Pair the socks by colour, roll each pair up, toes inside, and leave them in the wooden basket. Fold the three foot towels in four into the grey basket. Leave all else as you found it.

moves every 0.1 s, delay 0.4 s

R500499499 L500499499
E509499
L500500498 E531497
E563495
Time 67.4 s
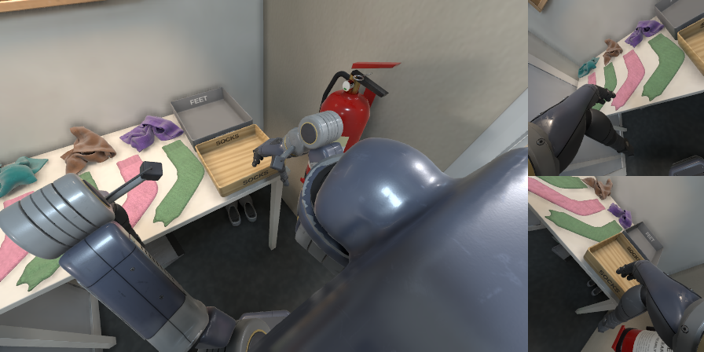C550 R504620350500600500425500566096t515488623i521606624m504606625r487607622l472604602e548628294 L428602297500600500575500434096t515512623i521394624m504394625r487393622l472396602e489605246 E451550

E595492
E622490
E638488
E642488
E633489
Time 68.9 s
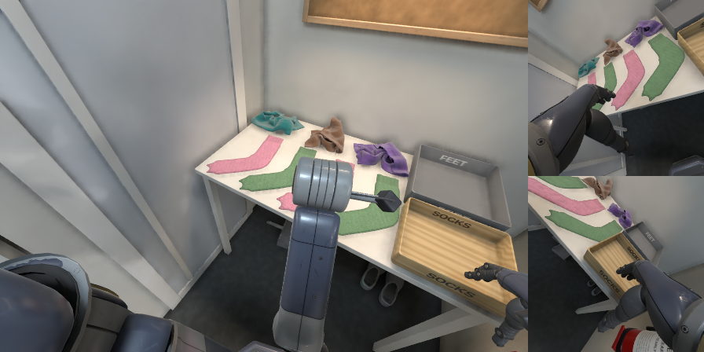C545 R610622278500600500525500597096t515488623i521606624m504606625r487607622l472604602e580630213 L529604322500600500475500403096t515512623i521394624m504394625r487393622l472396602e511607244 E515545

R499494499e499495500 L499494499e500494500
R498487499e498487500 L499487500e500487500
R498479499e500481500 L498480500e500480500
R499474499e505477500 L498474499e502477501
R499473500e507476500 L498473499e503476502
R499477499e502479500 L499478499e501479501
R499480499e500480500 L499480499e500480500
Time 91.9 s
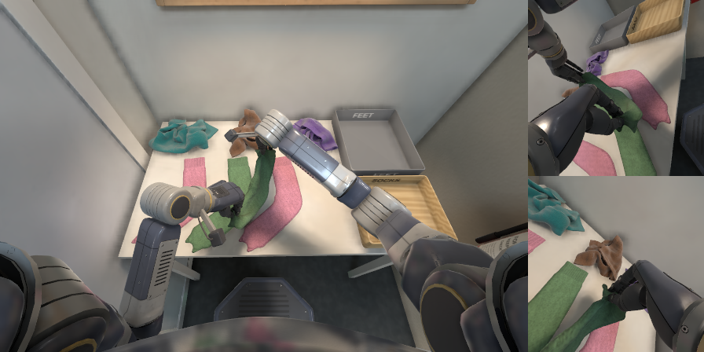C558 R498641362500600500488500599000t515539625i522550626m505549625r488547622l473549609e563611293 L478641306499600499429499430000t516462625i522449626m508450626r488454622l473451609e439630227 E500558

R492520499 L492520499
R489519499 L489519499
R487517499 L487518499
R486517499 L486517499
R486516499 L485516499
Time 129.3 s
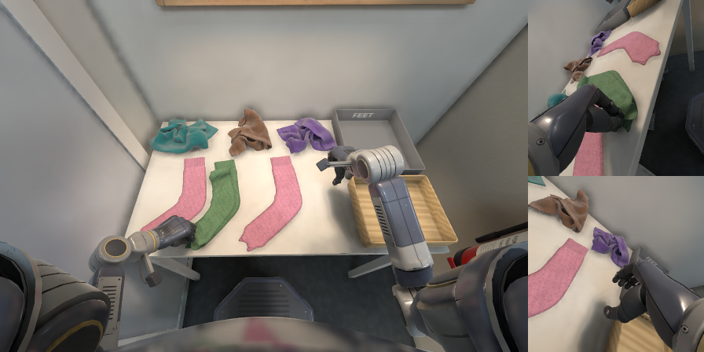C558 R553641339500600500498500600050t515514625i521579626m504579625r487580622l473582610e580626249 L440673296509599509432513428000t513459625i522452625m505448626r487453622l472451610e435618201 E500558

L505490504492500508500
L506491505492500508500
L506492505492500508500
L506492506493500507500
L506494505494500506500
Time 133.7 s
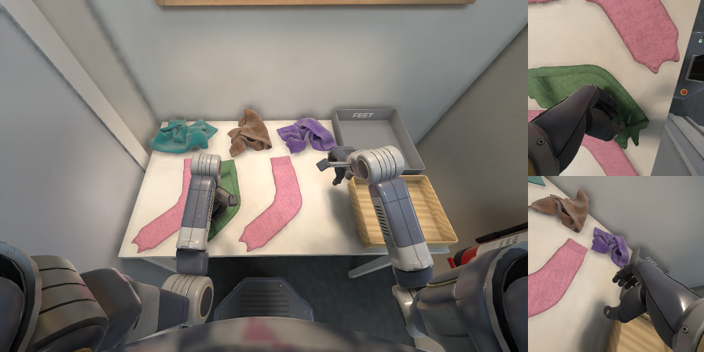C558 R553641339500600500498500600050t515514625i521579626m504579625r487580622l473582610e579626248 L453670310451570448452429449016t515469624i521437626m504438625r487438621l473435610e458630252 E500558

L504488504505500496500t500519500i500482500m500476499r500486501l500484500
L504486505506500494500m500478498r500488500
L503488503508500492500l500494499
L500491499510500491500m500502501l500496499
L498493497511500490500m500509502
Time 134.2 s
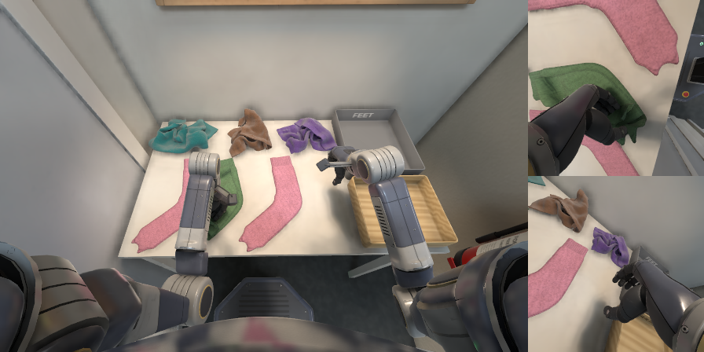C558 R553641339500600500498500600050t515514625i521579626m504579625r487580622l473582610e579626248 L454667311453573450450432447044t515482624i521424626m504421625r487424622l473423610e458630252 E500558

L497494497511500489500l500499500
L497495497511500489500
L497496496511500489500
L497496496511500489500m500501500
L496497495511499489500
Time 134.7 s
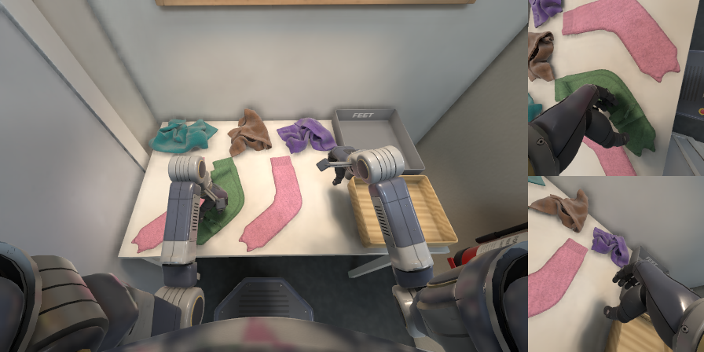C558 R553641339500600500498500600050t515514625i521579626m504579625r487580622l473582610e579626248 L456663313466587465440451436061t515491625i521416626m504413625r487415622l472413609e454631246 E500558

L494498494512500489500
L494498493512500489500e474491468
L494498492511500489500
L493499492510500490500
L494500493508500492500
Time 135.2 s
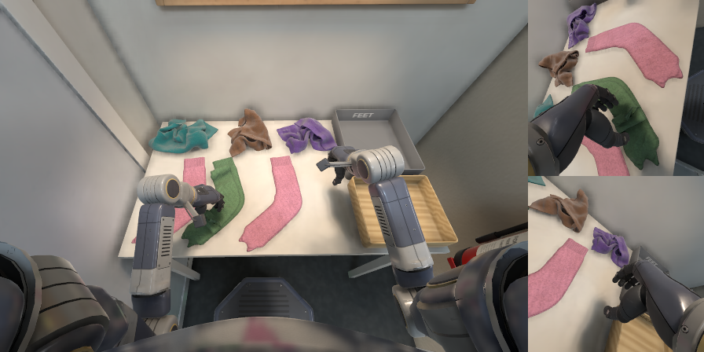C558 R553641339500600500498500600050t515514625i521579626m504579625r487580622l473582610e579626248 L455661312486598485433479429060t515491625i521416626m504415625r487415622l472413609e444631233 E500558

L496499494506500494500
L497500496504500496500
hold
L500500499
hold
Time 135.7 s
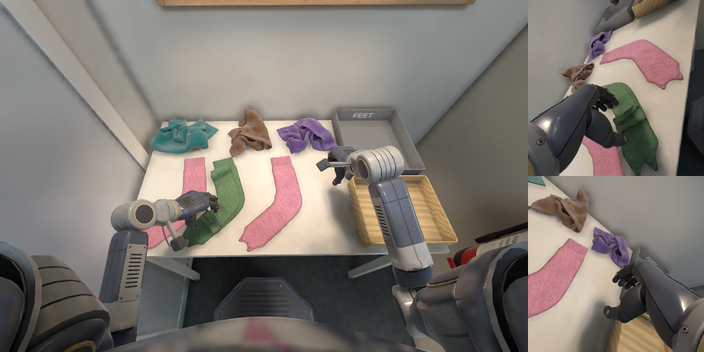C558 R554641339500600500498500600050t515514625i521579626m504579625r487580622l473582610e580626249 L452661309502600502431503427060t515491625i521416626m504416625r487415622l472413609e433626217 E500558

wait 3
L500499498
hold
hold
L497500497t500499500i500501500m500502500r500502500l500502500
L493500494t500490500i500510500m500510500r500510500l500510500
L490501492t500489500i500512500m500512500r500512500l500512500
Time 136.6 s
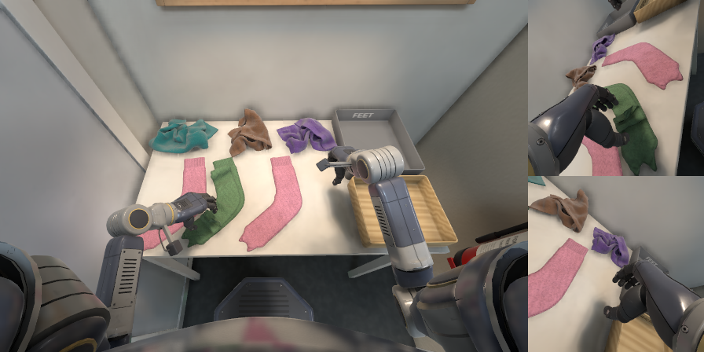C558 R553641339500600500498500600050t515514625i521579626m504579625r487580622l473582610e580626248 L452660309506600506432508428060t515491625i521416626m504416625r487415622l472413609e432624213 E500558

L488501490499500501500t500489500i500510500m500510500r500510500l500505500
L487503490t500497500l500504500
L487504490t500497500
L489505490500501501500i500502500m500501500
L490506491499501501500t500493498i500504499m500502499
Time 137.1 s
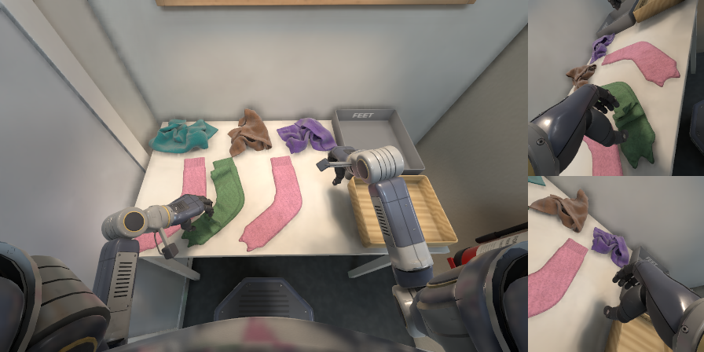C558 R553641339500600500498500600050t515514625i521579626m504579625r487580622l473582610e579626248 L449661307506600506432508428044t515484625i521425626m504424625r487423622l472422609e431623211 E500558

L491507493t500499500i501500500m499500500
L493507494i500498500m500499500
L495507495
L497508496499501501500i500499500
L499509498
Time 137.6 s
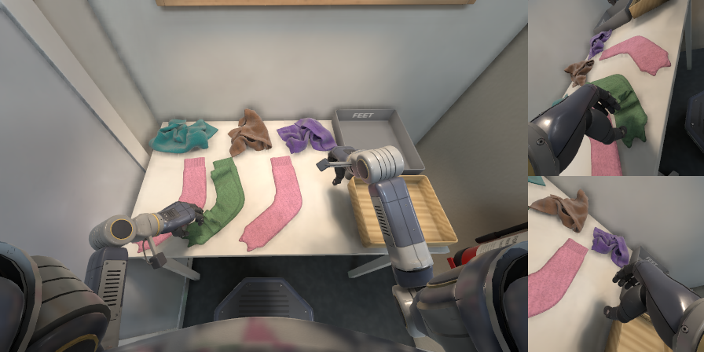C558 R553641339500600500498500600050t515514625i521579626m504579625r487580622l473582610e580626249 L443663302504600504431506428032t515477624i521431625m504430625r487428622l472426609e430621207 E500558

L500510499
L500511500
L500511499
L500509499
L500507499
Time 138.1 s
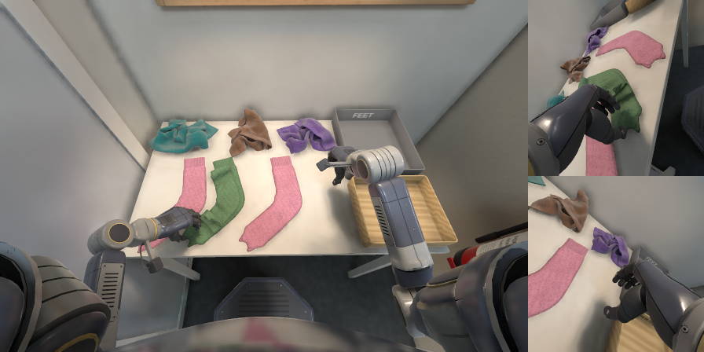C558 R554641339500600500498500600050t515514625i521579626m504579625r487580622l473582610e580626249 L440668300503600503430504428034t515478625i521429625m504429625r487428622l472426609e430620206 E500558

L500503499
hold
Lt500499500
hold
Lt500495500i500504500m500504500r500504500l500504500
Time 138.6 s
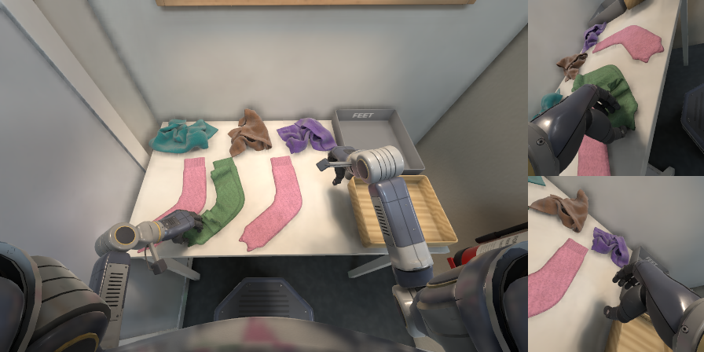C558 R554641339500600500498500600050t515514625i521579626m504579625r487580622l473582610e580626249 L440673300503600503430504428034t515478625i521429625m504429625r487428622l472426609e430620206 E500558

Lt500494500i500505500m500505500r500505500l500505500
Lt500494500i500505500r500505500l500505500
Lt500494500i500505500m500505500r500505500l500505500
Lt500494500i500505500m500505500r500505500l500505500
Lt500494499i500505500m500505500r500505500l500505500
Lt500494499i500506500m500505500r500505500l500505500
Lt500494500i500506500m500505500r500505500l500505500
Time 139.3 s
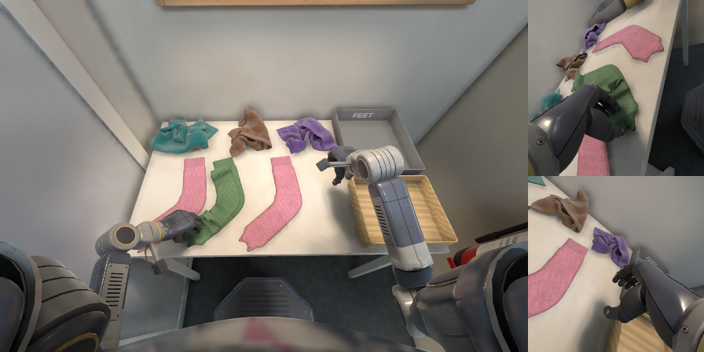C558 R553641339500600500498500600050t515514625i521579626m504579625r487580622l473582610e580626249 L440673300503600503430504428026t515474625i521433625m504433625r487432622l472430609e430620206 E500558

Li500506500m500505500r500505500l500505500
L500500499t500496500i500506500m500505500r500505500l500505500
Lt500495500i500507500m500505500r500505500l501506500
Lt500494500i500507499m500505500r500505500l501506500
Lt500493500i500508498m500505500r500505500l500506500
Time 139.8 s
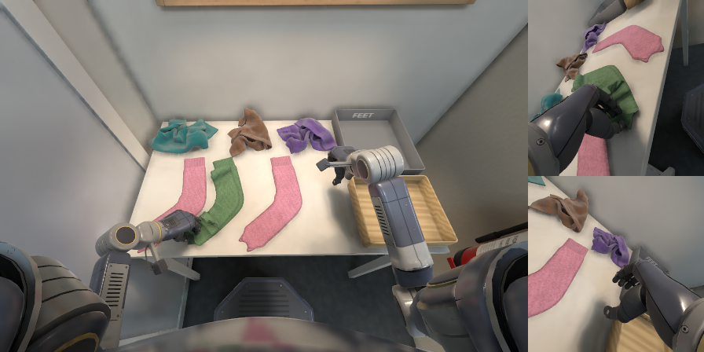C558 R553641339500600500498500600050t515514625i521579626m504579625r487580622l473582610e580626249 L440673300503600503430504428009t515465624i521441626m504441625r487441622l472439609e430620206 E500558

Lt500494499m500506499r500506500l500505500
Lt500496498i499504499m500507499
Lt501489497i499506498m500503498
Lt501482494i499509496m500504497
Lt502475491i499512495m501505496
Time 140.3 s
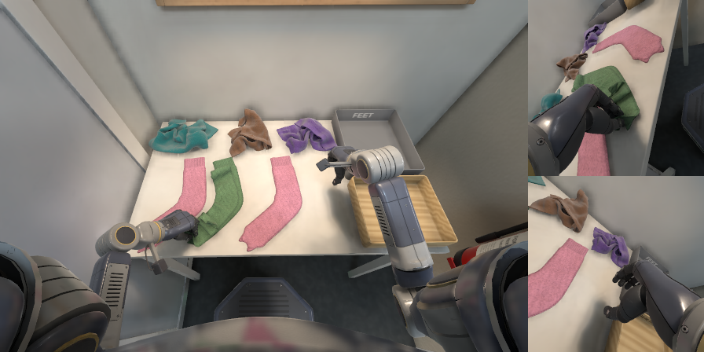C558 R553641339500600500498500600050t515514625i521579626m504579625r487580622l473582610e579626249 L440673300503600503430505428001t515463626i522447627m504446626r487449622l472448609e430620206 E500558

Lt502475491i498513495m501506497
L500501500
hold
L501501500
L501501501
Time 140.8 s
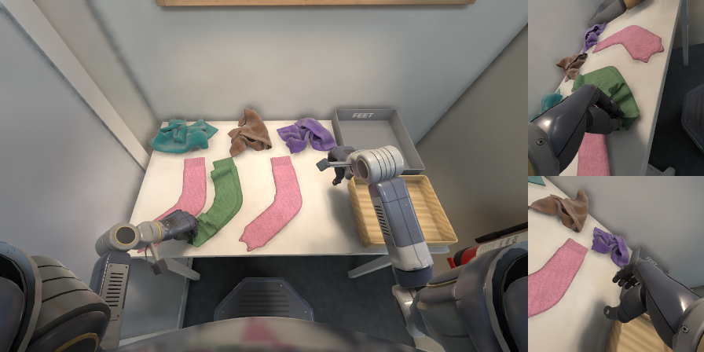C558 R553641339500600500498500600050t515514625i521579626m504579625r487580622l473582610e580626249 L440673300503600503430504428000t515463626i523448626m504448626r487453622l472451609e430620206 E500558

L501501501
L501501500
L501501500
L501501501
L502501501
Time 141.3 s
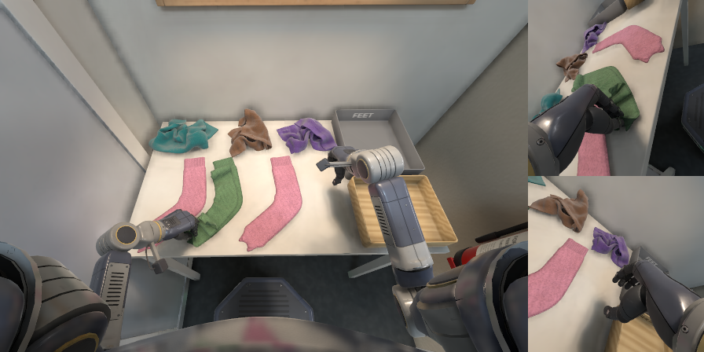C558 R553641339500600500498500600050t515514625i521579626m504579625r487580622l473582610e580626249 L440673300503600503430504428000t514463626i521448626m504448626r487453622l472451609e430621207 E500558

hold
hold
L501501501
L502501501
hold
hold
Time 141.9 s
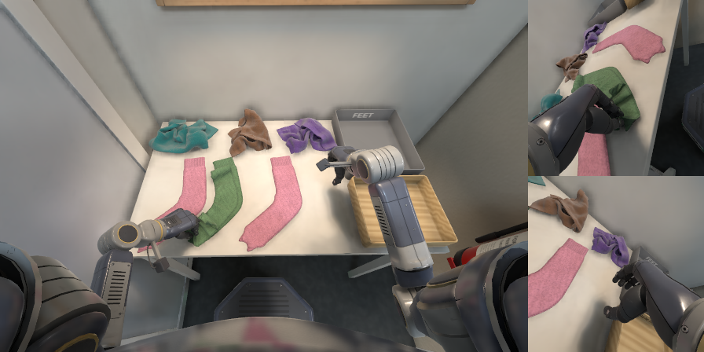C558 R553641339500600500498500600050t515514625i521579626m504579625r487580622l473582610e580626249 L441673301503600503430504428000t514463626i521449626m504448626r487453622l472451609e430621207 E500558

hold
L501498500499500501500
L502494501498500502500
L503490503497500504500
L505487504495500505500
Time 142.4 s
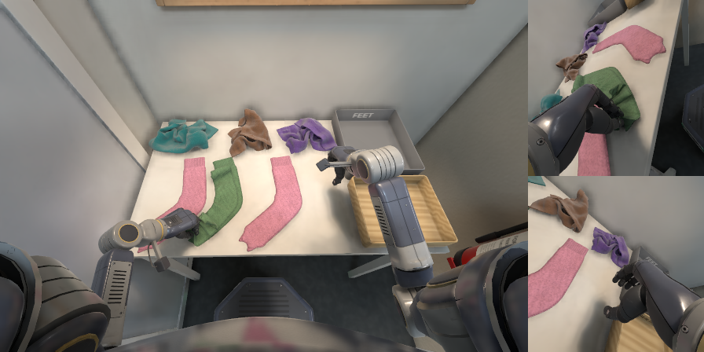C558 R553641339500600500498500600050t515514625i521579626m504579625r487580622l473582610e580626249 L441673301503600503430504428000t514463626i521449626m504448626r487453622l472451609e430621208 E500558

L507486505493500506500
L507485507493500507500
L509485508492500508500
L510487509492500508500
L511489510492500509500
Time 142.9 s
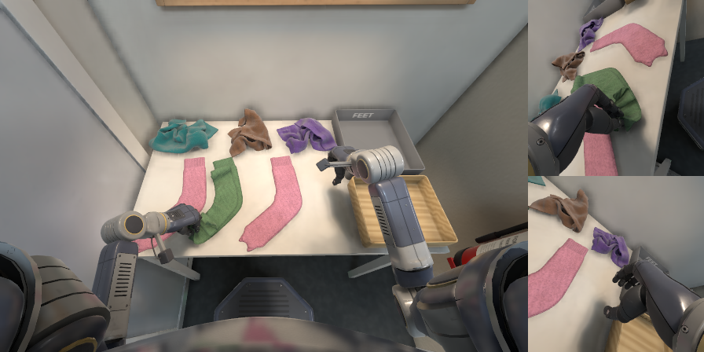C558 R554641339500600500498500600050t515514625i521579626m504579625r487580622l473582610e580626249 L443669302497600496430495429000t514463626i521449626m504448626r487453622l472451609e431623211 E500558

L511492511491500509500
L512496511491500508500
L513499511492500508500
L513501512492500508500
L513502513492500508500
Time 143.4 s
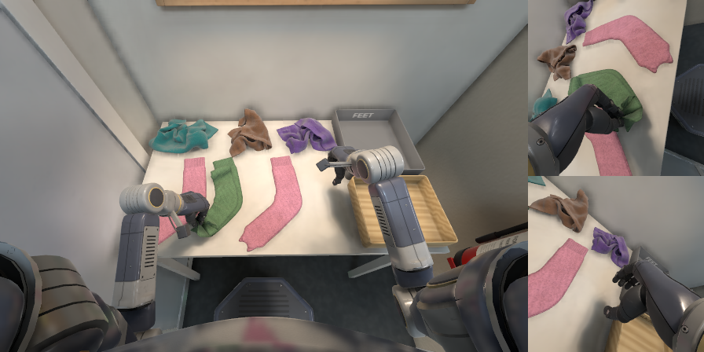C558 R553641339500600500498500600050t515514625i521579626m504579625r487580622l473582610e580626248 L447662307481596481433473431000t514463626i521449626m504448626r487453622l472451609e438630227 E500558

L513503513493501508500
L512504512493501508500
L511504511493500507500e523494521
L510505510494500506500
L510508509495500505500
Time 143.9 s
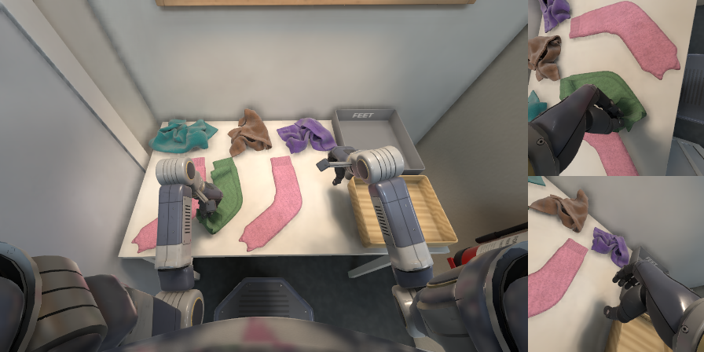C558 R553641339500600500498500600050t515514625i521579626m504579625r487580622l473582610e579626248 L453662313469589467438455436000t514463626i521449626m504448626r487453622l472451609e454631245 E500558

L509511508496500505500
L508512507496500505500
L507512506496500504500
L505511505497500503500
L503508503498500502500
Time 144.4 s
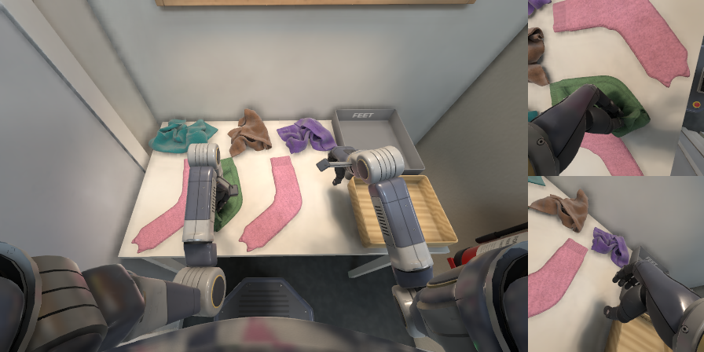C558 R553641339500600500498500600050t515514625i521579626m504579625r487580622l473582610e579626248 L459665319457579455445438444000t514463626i521449626m504448626r487453622l472451609e465628256 E500558

L501504501499500501500
hold
hold
hold
hold
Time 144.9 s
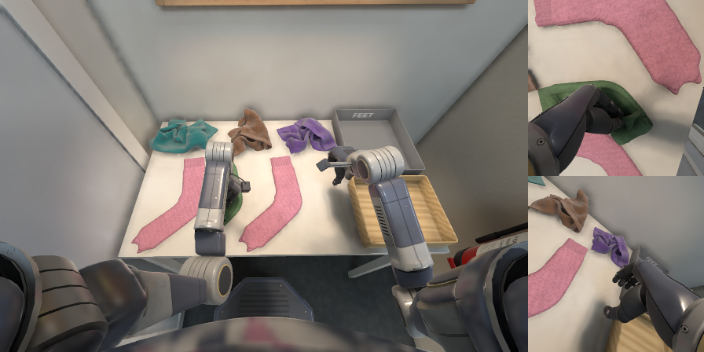C558 R553641339500600500498500600050t515514625i521579626m504579625r487580622l473582610e579626248 L462670322452573450449431448000t514463626i521449626m504448626r487453622l472451609e468626261 E500558

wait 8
Lt502479492i499510496m500504497r500498500l500498500
L499499499t502490496i500499500m500498499r500492500l499495500
L499498498t501501498i499493500m500493500r500488500l499490500
L498498498t501505499i499492499m500492500r501491500l500488500
Lt500508500i499491499m500493500r500492500l500492500
L499499498t500505500i500494499l501495500
L499499498i500498500m500497500
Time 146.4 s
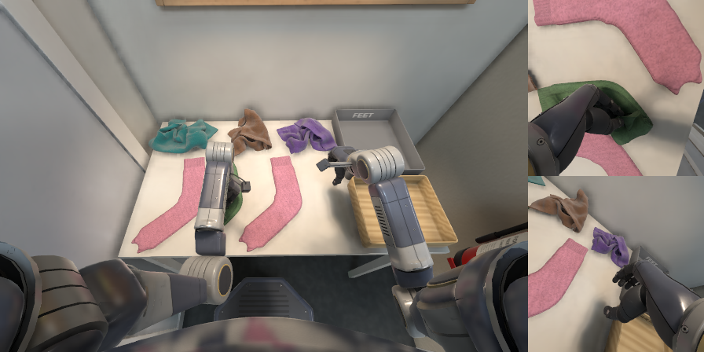C558 R553641339500600500498500600050t515514625i521579626m504579625r487580622l473582610e579626248 L462670322452573450449431448001t515462625i522446626m504446625r487448622l472448609e468626261 E500558

Lm500497500
Ll500499500
Li500501500m499498501
hold
hold
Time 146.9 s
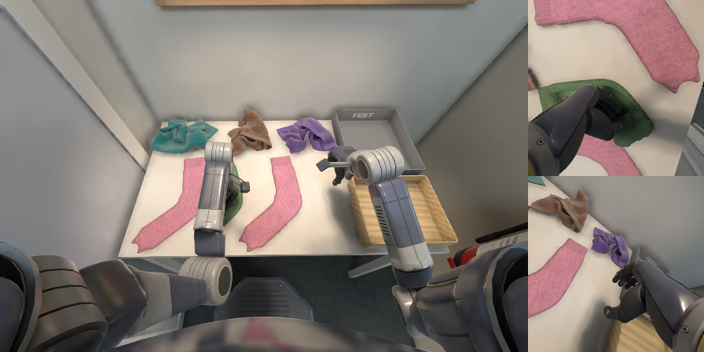C558 R553641339500600500498500600050t515514625i521579626m504579625r487580622l473582610e579626248 L462670322452573451449431448015t515468624i521438625m504439625r487438622l473437609e468626260 E500558

L501499501
L503499503m500499501
L505500505
L506499506
L506498506
